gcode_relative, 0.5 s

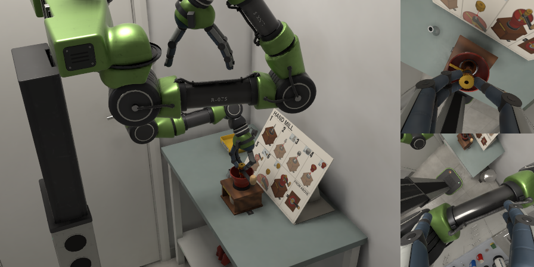R 246 -233 1625, 5 1 -100, 84 -54 4, 126, tips 0 -75 146, 12 74 147, -12 74 147. L 560 158 966, -3 6 -100, 41 -91 -6, 18, tips 0 19 144, 12 -17 146, -12 -16 146. Base. Camera -143 -1225 2103, 30 79 -54, 92 -38 -4

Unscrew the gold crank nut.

T1 G91 G1 X0.3 Y-0.1 Z-0.1
T2 G91 G1 X1.2 Y0.5 Z0.1 A-0.3 B-0.3 C35.7 S3.0
